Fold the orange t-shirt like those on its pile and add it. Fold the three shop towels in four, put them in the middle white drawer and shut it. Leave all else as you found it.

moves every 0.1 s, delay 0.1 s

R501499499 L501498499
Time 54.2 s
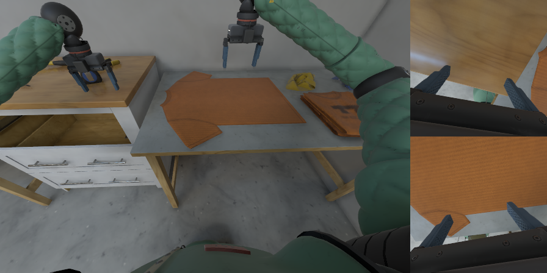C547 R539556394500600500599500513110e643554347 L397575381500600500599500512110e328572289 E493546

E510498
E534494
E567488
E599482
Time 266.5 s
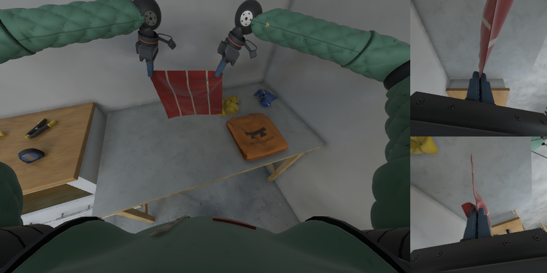C554 R517587393458591500500500400002e654552330 L443587393474597500500500400002e353536328 E500553

B492547569
B492546567
B493540558
B495532548
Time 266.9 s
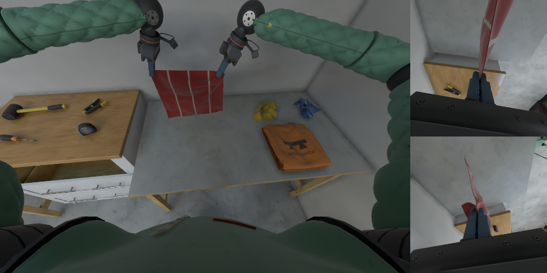C554 R519586393458591500500500400002e659552329 L446586393475597500500500400002e358536329 E500553

B497522534
B498511516
hold
L505498500
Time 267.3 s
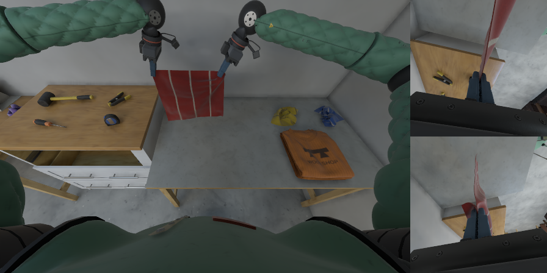C553 R521586394458591500500500400002e656553332 L447587394475597500500500400002e356536328 E500553

hold
hold
hold
hold
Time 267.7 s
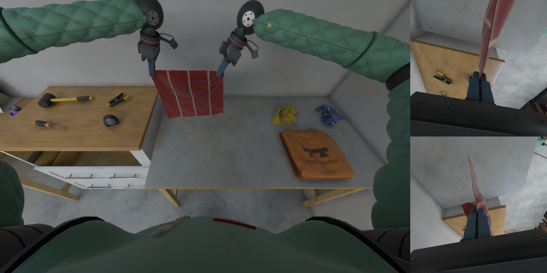C554 R519587393458591500500500400002e651553333 L445586394474597500500500400002e351536326 E500553

hold
hold
hold
hold
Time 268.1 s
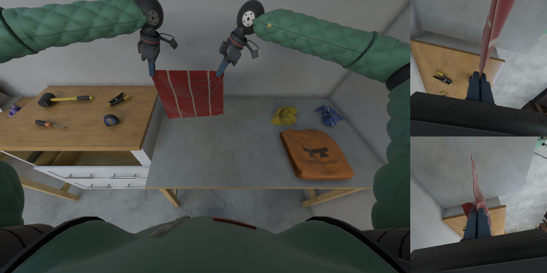C553 R519586393458591500500500400002e653553333 L445586394474597500500500400002e352536326 E500553

hold
hold
hold
hold
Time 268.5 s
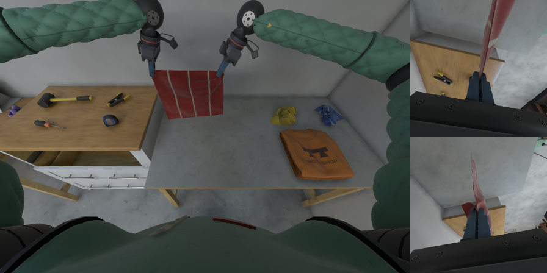C554 R519587393458591500500500400002e652553333 L445586394474597500500500400002e352536326 E500553

hold
hold
hold
hold
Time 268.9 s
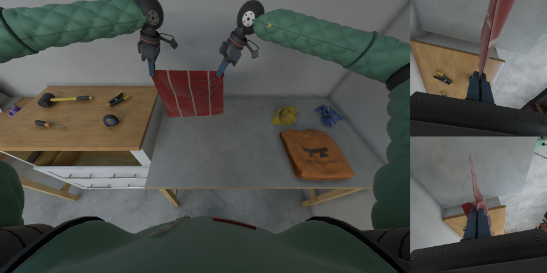C554 R519586393458591500500500400002e652553333 L445586394474597500500500400002e352536326 E500553

hold
hold
hold
hold
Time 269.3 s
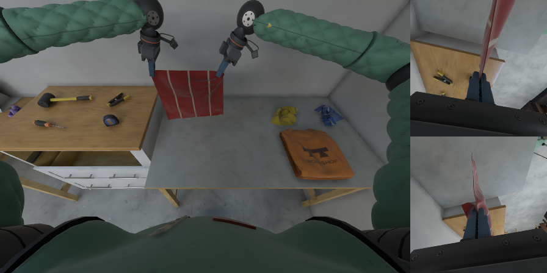C554 R519586393458591500500500400002e652553333 L445586394474597500500500400002e352536326 E500553

hold
hold
hold
hold
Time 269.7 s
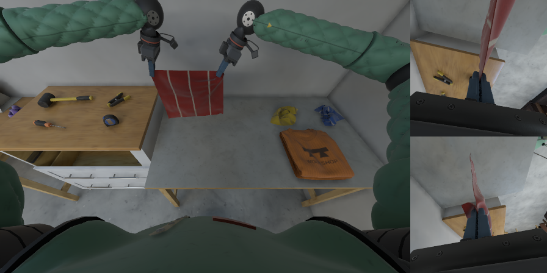C554 R519586393458591500500500400002e652553333 L445586394474597500500500400002e352536326 E500553

hold
hold
hold
hold
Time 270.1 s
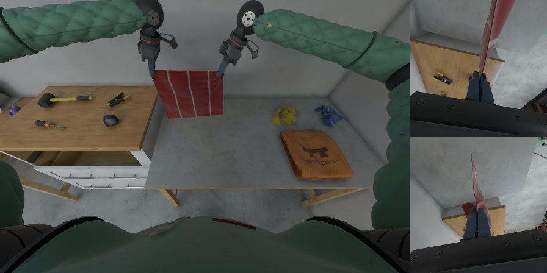C554 R519586393458591500500500400002e652553333 L445586394474597500500500400002e352536326 E500553

hold
hold
hold
hold
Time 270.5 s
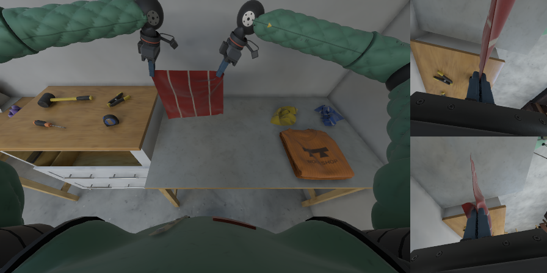C554 R519586393458591500500500400002e652553333 L445586394474597500500500400002e352536326 E500553

hold
hold
R500506520500500497500 L500506520500500499500
R500513541500500495500 L500513540
R499519546500500494500 L499519545500500499500
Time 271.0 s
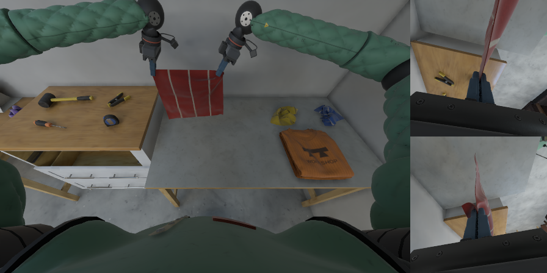C553 R519588400460592500500500400002e650553336 L445588400475597500500500400002e353537329 E500553

R500521540501500494500 L499521538501500498500e517511516
R500521529501500494500 L499522528501500498500
R500521518501500494500 L500521518501500498500
R501522509502500494500 L501522509
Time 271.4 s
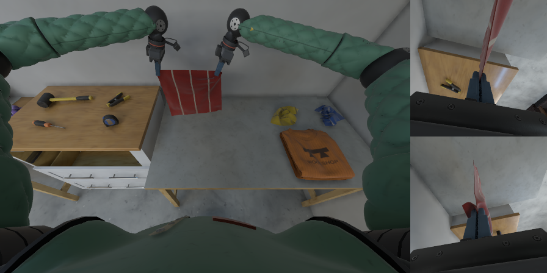C554 R519599414468595499500499400002e641555341 L445599414477597499500499400002e359541332 E500553

R501526503502500495500e487509508 L500525504502500499500
R501530497503500497500e493512504 L501530496503500499500
R501534491504500499500e499518500 L500534490504500499500
R501534485504500500500e502519498 L500534485505499500500
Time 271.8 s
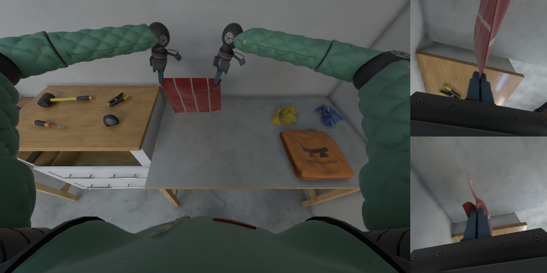C554 R519611416474597502500503400002e638557343 L445611416479598502500503400002e359547334 E500553

R501534481505500500500e505518496 L501534481505500500500e495517498
R501530479505500500500 L501530479504500500500e495514497
R500528477504500500500 L501528477504500500500
R501528475504500500500 L501528475504500500500
